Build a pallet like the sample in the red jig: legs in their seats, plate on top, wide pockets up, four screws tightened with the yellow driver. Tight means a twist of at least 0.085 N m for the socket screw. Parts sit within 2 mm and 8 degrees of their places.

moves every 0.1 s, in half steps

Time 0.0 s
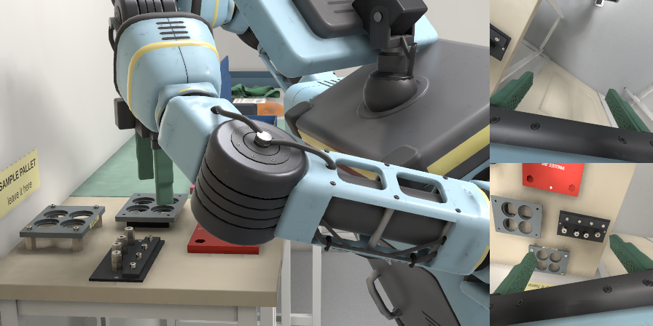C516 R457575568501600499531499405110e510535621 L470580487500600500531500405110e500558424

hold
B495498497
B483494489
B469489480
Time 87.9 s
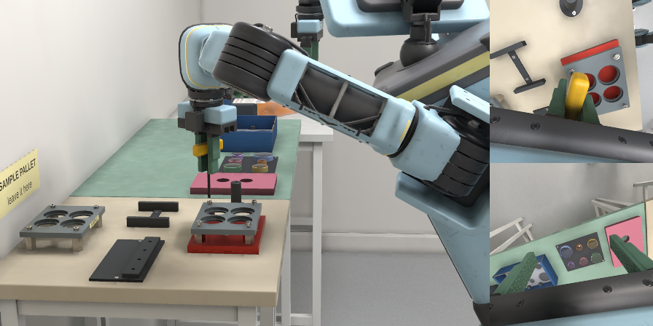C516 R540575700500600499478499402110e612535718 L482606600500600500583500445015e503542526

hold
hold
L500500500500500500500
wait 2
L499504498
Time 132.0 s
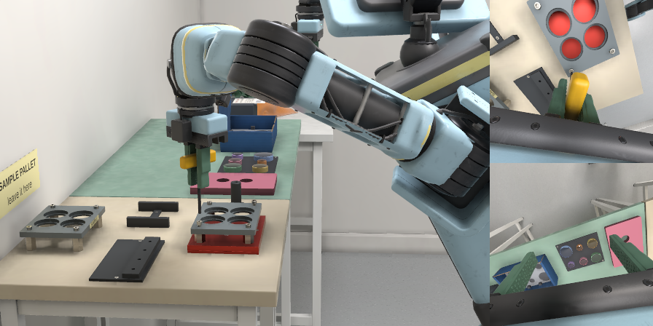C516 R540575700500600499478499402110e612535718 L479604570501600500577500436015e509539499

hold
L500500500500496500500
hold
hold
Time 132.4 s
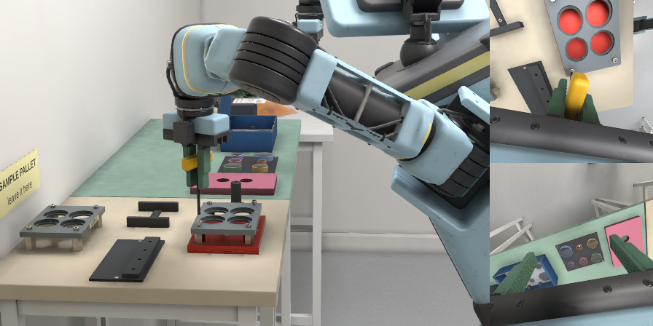C516 R540575700500600499478499402110e612535718 L479604570501600500584500445015e509539499

L500504500500472500500e494514496
L499508498500442500500
L499512498500432500500
L499510498500436500500
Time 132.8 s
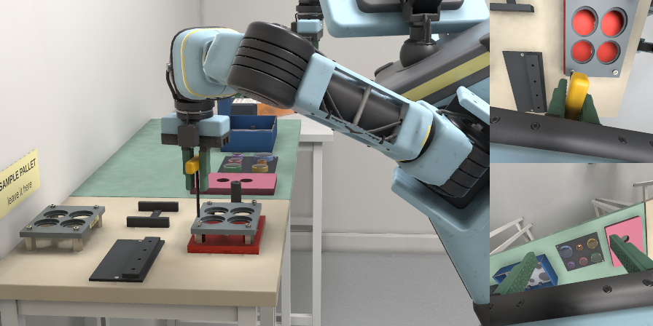C516 R540575700500600499478499402110e612535718 L479606570501600500597500476015e509540499

L502512499500460500500
L500512500500494500500
L500508500500546500500
L500504500500592500500e492518493
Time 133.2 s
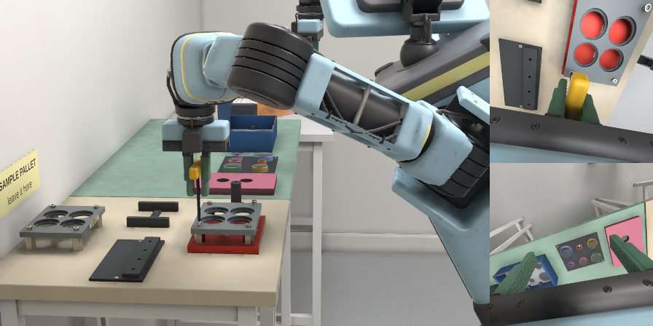C516 R540575700500600499478499402110e612535718 L479608569501600500598499479015e508541499

L500502500500612500500
L500502500500616500500e490524493
L500502500500616500500
L500502500500616500500e492520497
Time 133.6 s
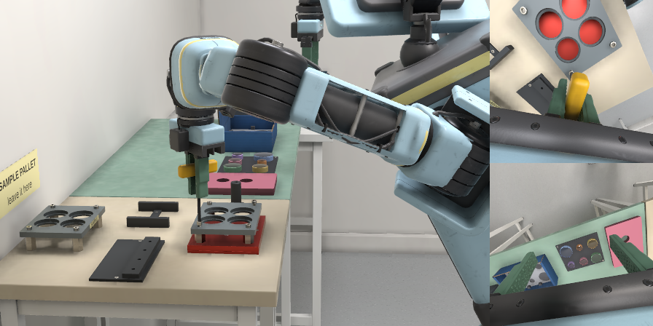C516 R540575700500600499478499402110e612535718 L479608570501600500548500412015e506546497

L500502500500616500500
L500502500500616500500e494518496
L500502500500616500500
L500502500500616500500e495516498
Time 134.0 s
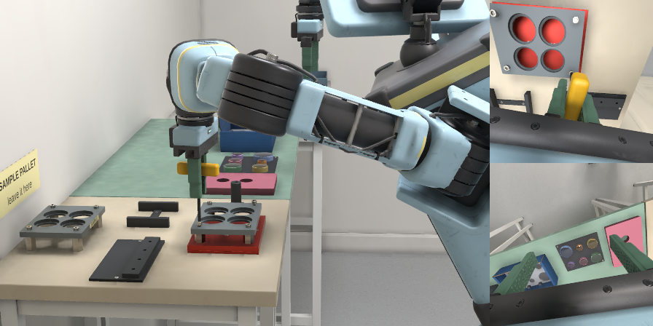C516 R540575700500600499478499402110e612535718 L479608570501600501464501407015e505550497

L499502498500616500500
L499502498498616501500
L499502498498616501500e495516498
L499502498500616500500
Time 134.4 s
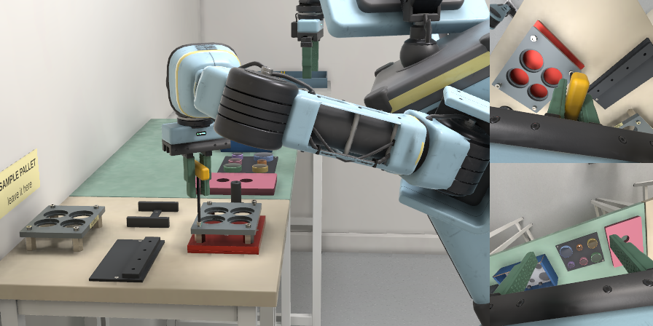C516 R540575700500600499478499402110e612535718 L479608570501600500405501468015e503554496

L499502498500616500500e497514497
L499502498499616503500
L499502498499612503500e497510499
L499502498498608501500e500500500
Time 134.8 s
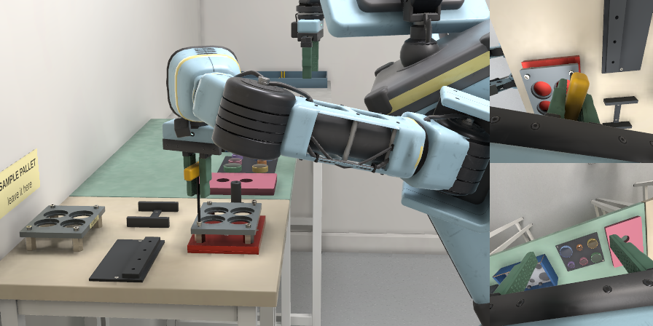C516 R540575700500600499478499402110e612535718 L479608570501600501414500551015e503557496

L499502498498610501500
L499502498498614501500e497510499
L499502498500616500500
L499502498500616500500e497512499
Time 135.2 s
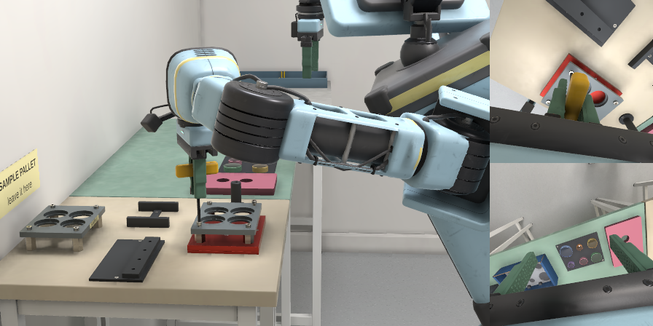C516 R540575700500600499478499402110e612535718 L479608570501600500481500598015e502559496

L499502498501616502500
L499502498499616503500e497512499
L497502499498616501500
L498502501498612501500e498506501
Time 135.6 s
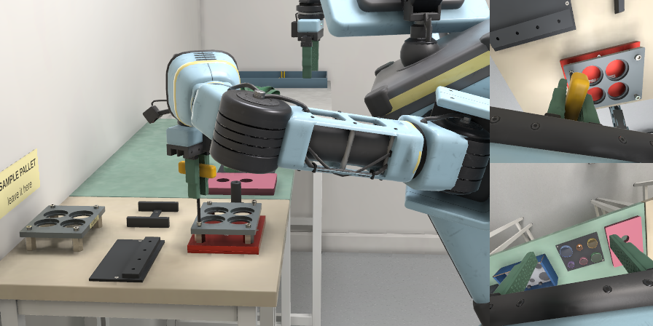C516 R540575700500600499478499402110e612535718 L479608569501600500563499577015e501562496

L500496500500572500500
L500488500500518500500
L500486500500458500500
L500492500500410500500
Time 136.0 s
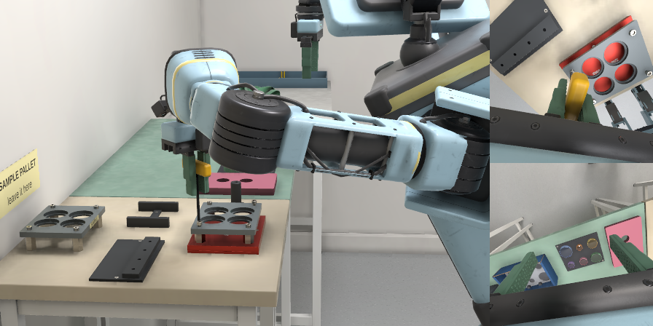C516 R540575700500600499478499402110e612535718 L479607569501600500576499565015e501561496

L500498500500388500500e504482500
L500500500500382500500
L500498500500382500500
L502500499499382498500e504484500
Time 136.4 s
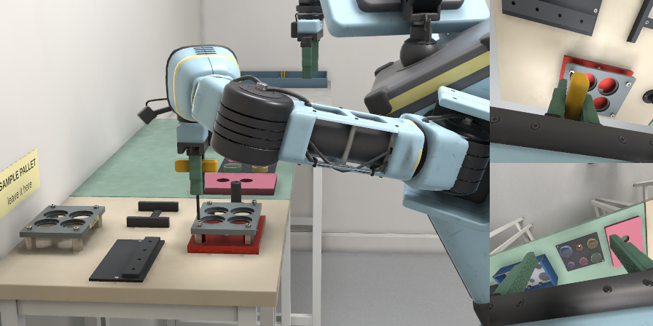C516 R540575700500600499478499402110e612535718 L479606569500600501500499600015e502559496

L500500500499382498500
L500498500500382500500
L500498500500386500500e506480499
L500500500500390500500e503490501
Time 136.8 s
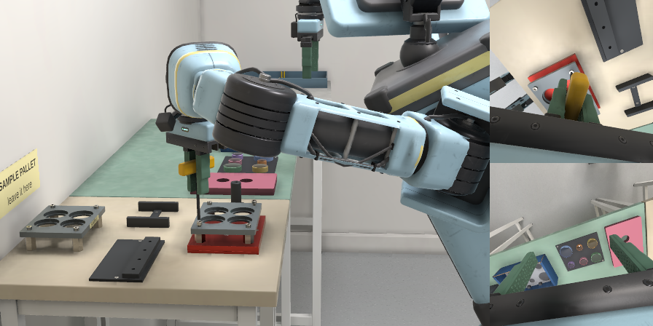C516 R540575700500600499478499402110e612535718 L479606569501600500423500564015e503555496

L501498502500388500500
L500500500499386498500e503492501
L500498500499384498500
L500498500500382500500e505482502
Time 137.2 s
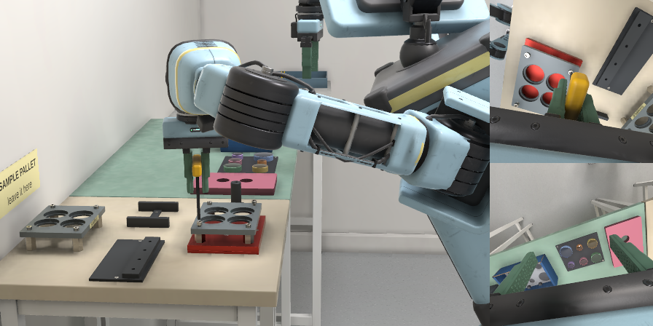C516 R540575700500600499478499402110e612535718 L479606569501600500400501495015e504553496

L501500502500380500500
L501498502500382500500e508476503
L500500500500382500500
L500498500500382500500
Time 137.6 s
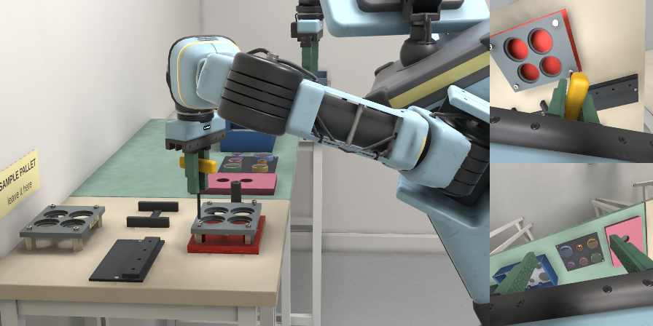C516 R540575700500600499478499402110e612535718 L479606570501600500451500413015e505549497

L500500500502382499500e508480503
L498498501502382499500
L500498500500382500500e509476505
L500498500500382500500
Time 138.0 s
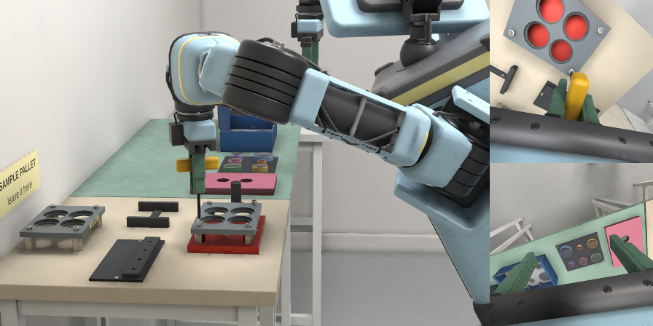C516 R540575700500600499478499402110e612535718 L479606570501600500536500407015e507544498

L500498500500382500500e510476507
L500500500500382500500
L500498500500412500500
L500500500502460499500
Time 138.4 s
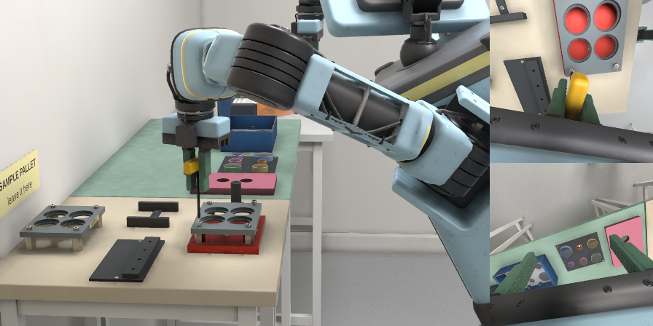C516 R540575700500600499478499402110e612535718 L479606570501600500592499461015e508540499

L500500500500490500500
hold
L500500500500500500500
L500502500e503494501
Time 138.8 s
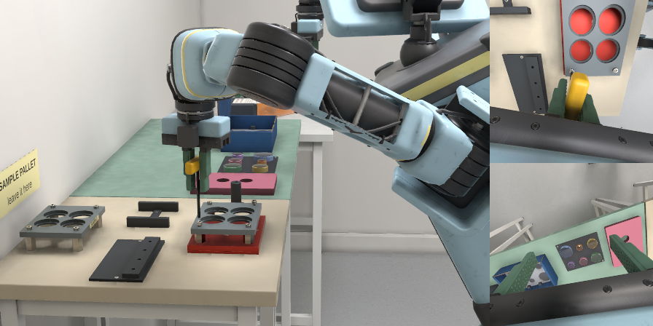C516 R540575700500600499478499402110e612535718 L479606570501600500594500466015e508540499

L500508500500498500500
L502510499
L502514499
L500510500500528500500
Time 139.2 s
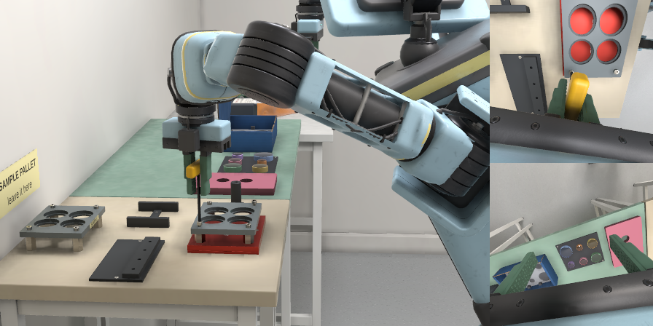C516 R540575700500600499478499402110e612535718 L479608569501600500594500467015e508540499

L499504498500572500500
L499500498500602500500e493518494
L500502500500610500500
L500502500498610501500
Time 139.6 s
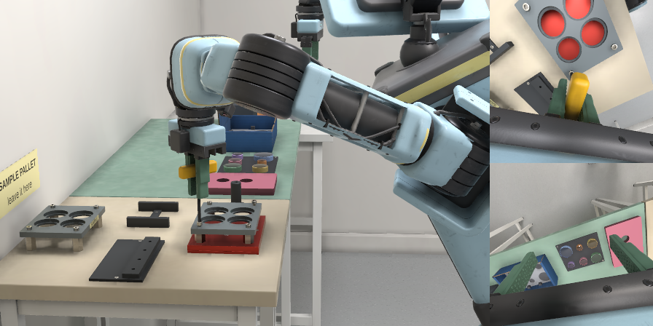C516 R540575700500600499478499402110e612535718 L479608569501600500553500415015e507544498

L500502500500610500500e492520497
L500502500500610500500
L500502500500610500500
L500502500498610501500e495514498
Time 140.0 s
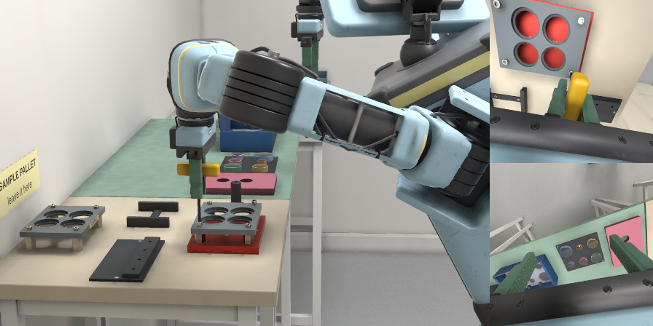C516 R540575700500600499478499402110e612535718 L479608570501600501474501404015e505549496

L500502500498612501500
L502502499500612500500
L501502497500610500500e496516495
L499502498500610500500
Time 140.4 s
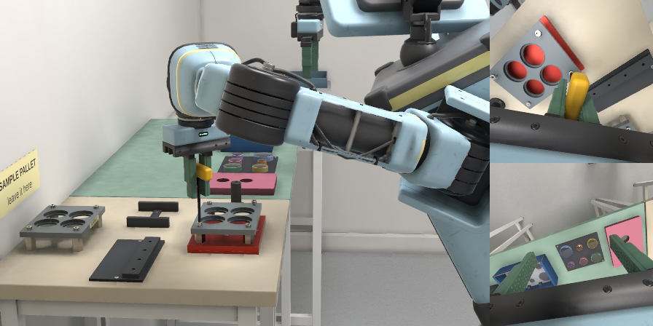C516 R540575700500600499478499402110e612535718 L479608570501600501411501455015e504552496

L499502498498610501500
L499502498498610501500e496514500
L499502498498612501500
L499502498500612500500e497510499
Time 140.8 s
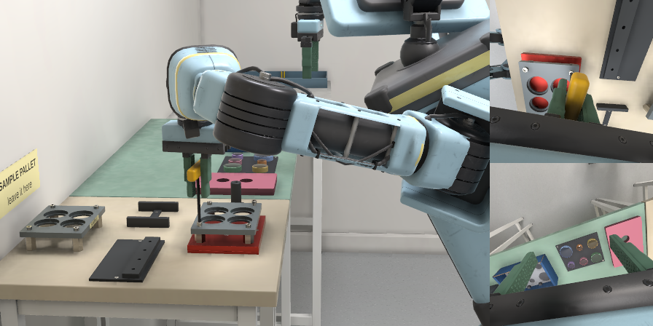C516 R540575700500600499478499402110e612535718 L479608570501600501407500536015e503556496

L499502498500610500500
L499502498498610501500
L499502498498610501500e496512502
L499502498500610500500
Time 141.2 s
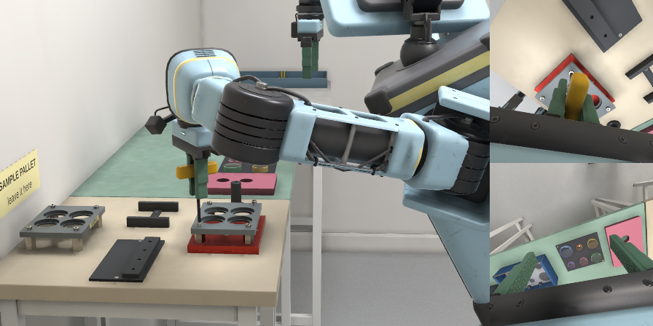C516 R540575700500600499478499402110e612535718 L479608569501600501454500589015e502559496

L499502498501612502500
L499502498501612502500e496512502
L500502500498610501500
L500502500498610501500e497506503
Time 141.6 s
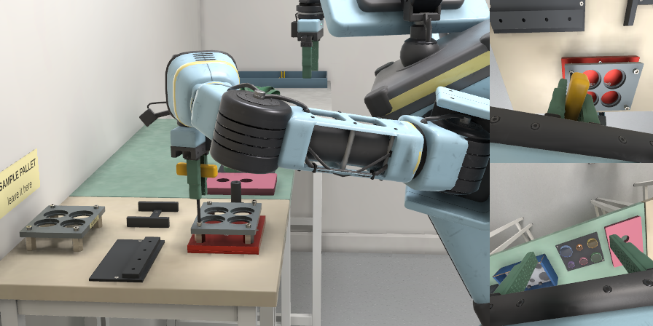C516 R540575700500600499478499402110e612535718 L479608569501600501535499594015e501562496

L500502500500610500500
L499498498500580500500
L499490498500528500500
L500488500500468500500
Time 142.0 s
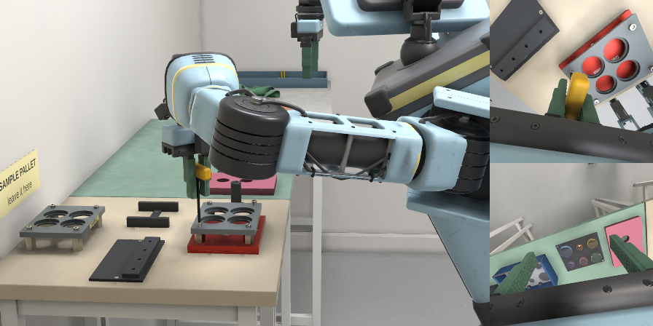C516 R540575700500600499478499402110e612535718 L479608569501600501584499554015e501563496

L500490500498418501500e504480500
L500496500498390501500e504480500
L500498500500382500500
L500500500500382500500e504488498
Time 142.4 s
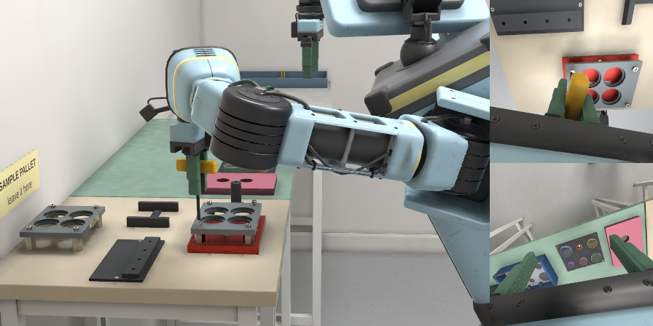C516 R540575700500600499478499402110e612535718 L479607569501600500527500596015e502560496

L502500499500382500500
L503498501500382500500e504482500
L501498502500382500500
L498498501500382500500e505480502
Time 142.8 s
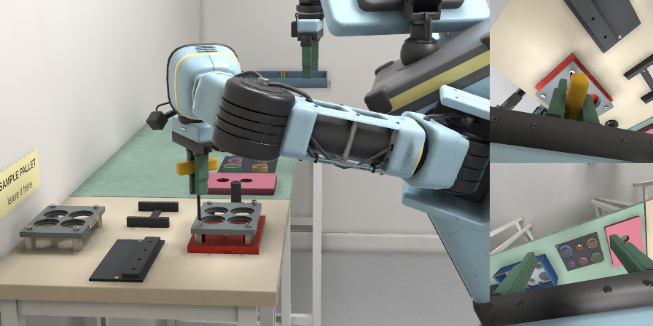C516 R540575700500600499478499402110e612535718 L479607569500600500442500582015e503557496

L500500500500382500500
L500498500502382499500
L500500500502382499500e505482502
L500500500499382498500
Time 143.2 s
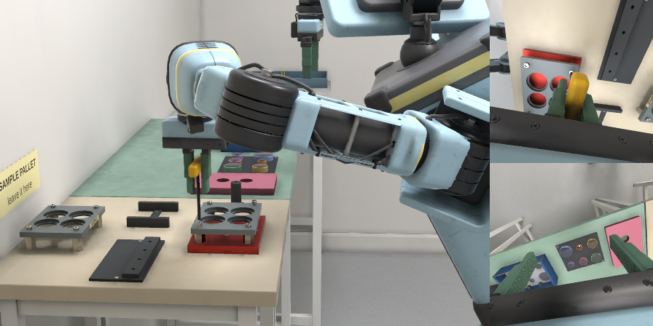C516 R540575700500600499478499402110e612535718 L479607569501600501400500507015e504553496

L501498502499382498500e506478504
L500498500500382500500
L500498500500382500500
L500500500500382500500e507482501
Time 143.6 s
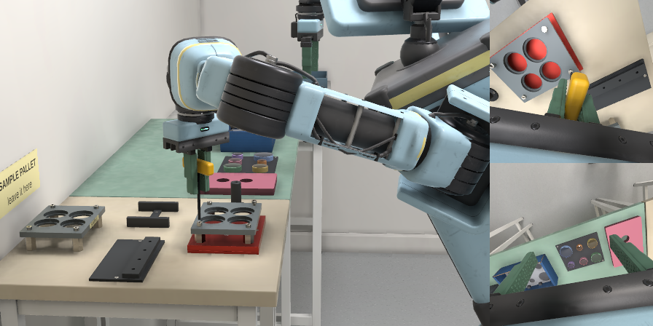C516 R540575700500600499478499402110e612535718 L479606569501600500432501427015e505550496

L500498500500382500500
L501498502500382500500e509476505
L500500500502382499500
L498498501502382499500e511476504
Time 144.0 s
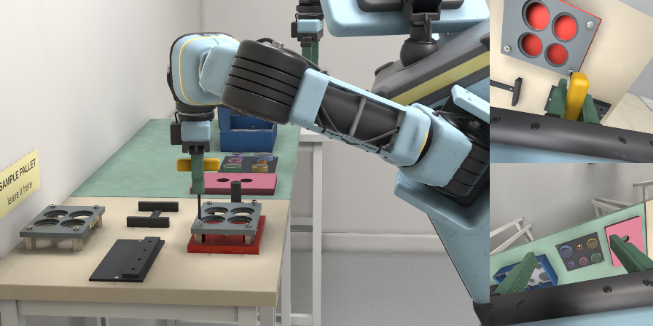C516 R540575700500600499478499402110e612535718 L479606570500600500514500401015e506545497

L500500500500382500500
L500498500500382500500e510474508
L500498500500382500500
L500498500500412500500
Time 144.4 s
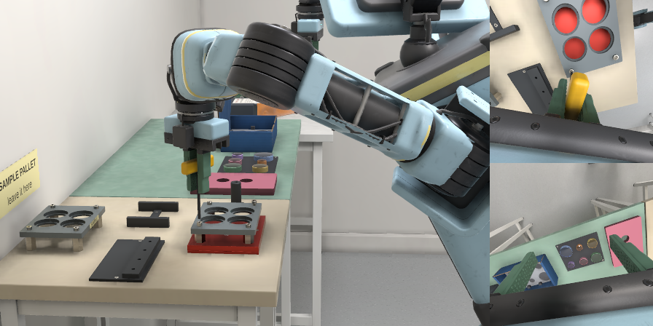C516 R540575700500600499478499402110e612535718 L479606569501600500586500449015e509540499

L500500500500460500500
hold
hold
L500504500
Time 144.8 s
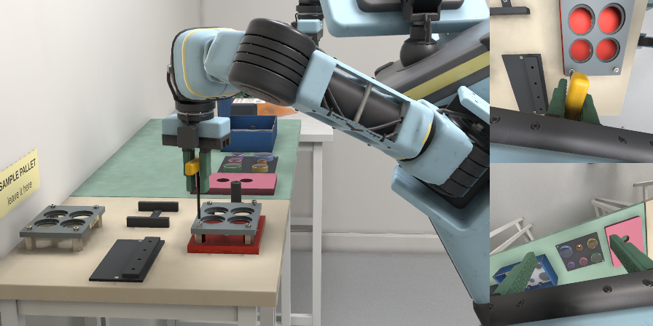C516 R540575700500600499478499402110e612535718 L479606569501600500594499465015e509539499

L500508500502500499500
L500512500e491518495
L500512500500506500500e489522496
L500508500500546500500e489524496
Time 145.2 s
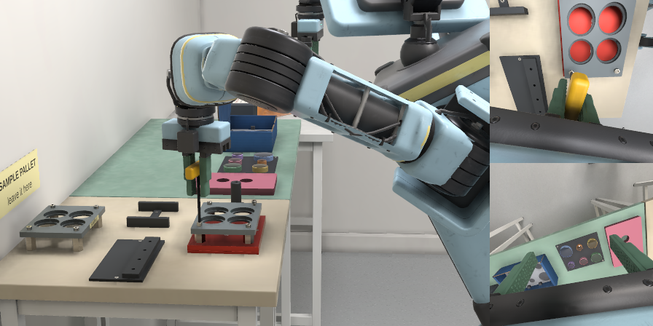C516 R540575700500600499478499402110e612535718 L479608569501600501593500463015e508542498

L500504500500588500500e491522495
L500500500500606500500
L500502500500608500500
L500502500500610500500e493520494
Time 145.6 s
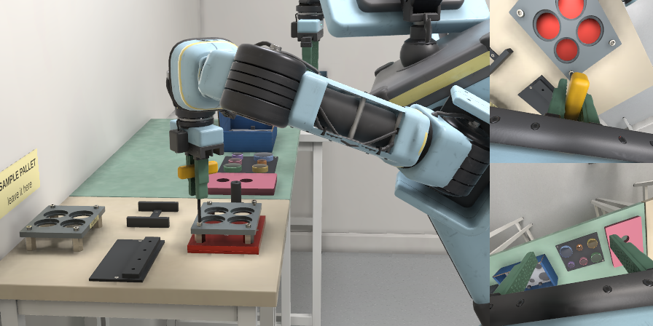C516 R540575700500600499478499402110e612535718 L479609570501600500545500411015e506547497

L500502500500610500500
L500502500500610500500e495514498
L500502500500610500500
L502502499498610501500
